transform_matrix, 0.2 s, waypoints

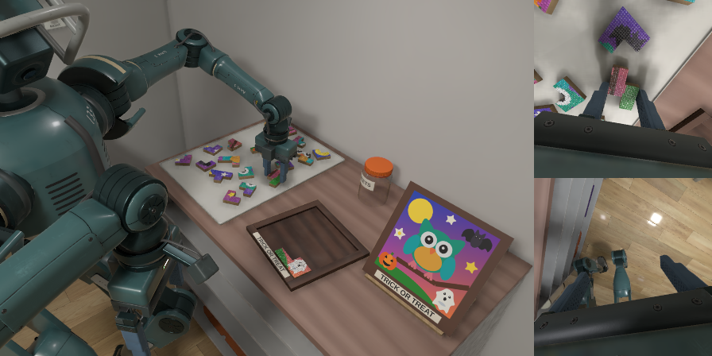R 354 -219 251, 0 0 -100, 0 -100 0, 110. L 401 416 25, 0 0 -100, 91 -41 0, 44. Base. Camera 566 -532 756, -15 78 -61, 98 20 1
right matrix: 1.000 0.000 0.000 0.354 0.000 -1.000 0.002 -0.219 0.000 -0.002 -1.000 0.251; gripper: 0.110
left matrix: 0.414 0.910 0.000 0.401 0.910 -0.414 0.004 0.416 0.003 -0.002 -1.000 0.025; gripper: 0.044
base: 0.000 0.000 0.000

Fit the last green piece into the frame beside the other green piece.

left matrix: 0.427 0.904 0.002 0.401 0.904 -0.427 -0.003 0.414 -0.002 0.003 -1.000 0.043; gripper: 0.041
